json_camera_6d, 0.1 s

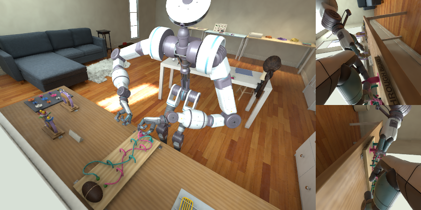R -283 138 1070, -50 83 -23, 82 37 -44, 18, tips 24 31 133, 25 85 135, 9 54 93. L -122 198 1007, -59 72 -37, 81 48 -34, 0, tips 23 -44 133, 28 -68 135, 9 -54 82. Base. Camera 813, 5 -81 -59
{"right": {"position": [-0.283, 0.138, 1.070], "rotation": [0.286, 0.409, 0.866, 0.815, 0.371, -0.444], "gripper": 0.018, "thumb": [0.024, 0.031, 0.133], "index": [0.025, 0.085, 0.135], "middle": [0.009, 0.054, 0.093]}, "left": {"position": [-0.122, 0.198, 1.007], "rotation": [0.063, 0.500, 0.864, 0.808, 0.483, -0.338], "gripper": 0.000, "thumb": [0.023, -0.044, 0.133], "index": [0.028, -0.068, 0.135], "middle": [0.009, -0.054, 0.082]}, "base": [0.000, 0.000, 0.000]}

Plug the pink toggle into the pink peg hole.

{"right": {"position": [-0.284, 0.138, 1.068], "rotation": [0.286, 0.409, 0.866, 0.815, 0.371, -0.444], "gripper": 0.019, "thumb": [0.024, 0.031, 0.133], "index": [0.025, 0.085, 0.135], "middle": [0.009, 0.054, 0.093]}, "left": {"position": [-0.122, 0.207, 1.011], "rotation": [0.065, 0.501, 0.863, 0.809, 0.480, -0.340], "gripper": 0.000, "thumb": [0.028, -0.067, 0.119], "index": [0.032, -0.045, 0.120], "middle": [0.009, -0.054, 0.081]}, "base": [0.000, 0.000, 0.000]}
